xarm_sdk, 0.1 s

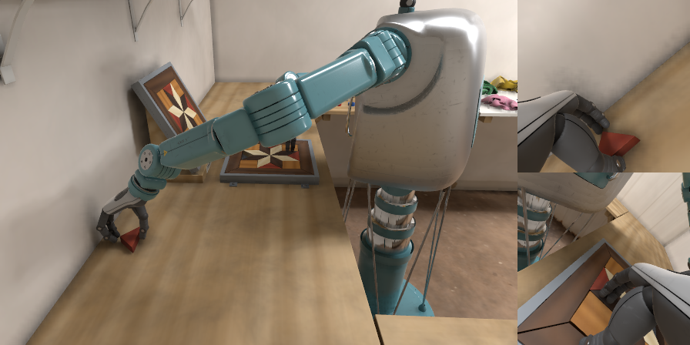R 389 -9 43, -1 0 -100, -50 86 1, 64, tips 14 6 124, 21 85 125, 4 85 125. L 474 634 22, 0 0 -100, -82 -57 0, 47, tips 15 -16 125, 21 -78 125, 4 -78 125. Base. Camera -129 998 519, 48 -74 -47, -84 -54 0
right.set_servo_cartesian([389.1, -8.8, 42.7, 179.6, -0.3, -149.7])
right.set_gripper_position(567)
right.move_thumb(14.5, 6.2, 124.3)
right.move_index(21.4, 85.2, 125.4)
right.move_middle(3.9, 85.4, 125.1)
left.set_servo_cartesian([474.2, 633.8, 22.2, -179.8, -0.1, -55.2])
left.set_gripper_position(413)
left.move_thumb(15.3, -16.1, 124.5)
left.move_index(21.2, -77.6, 125.5)
left.move_middle(4.2, -77.9, 125.2)
base.move(0.0, 0.0, 0.0)

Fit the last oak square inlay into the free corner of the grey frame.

right.set_servo_cartesian([389.7, -9.6, 58.0, 179.5, -0.3, -150.2])
right.set_gripper_position(577)
right.move_thumb(14.5, 5.4, 124.3)
right.move_index(21.3, 85.4, 125.4)
right.move_middle(3.9, 85.5, 125.2)
left.set_servo_cartesian([474.3, 633.9, 22.4, -179.7, -0.1, -55.1])
left.set_gripper_position(258)
left.move_thumb(15.3, -22.9, 124.5)
left.move_index(21.2, -70.8, 125.5)
left.move_middle(4.1, -71.2, 125.2)
base.move(0.1, -0.1, 0.0)
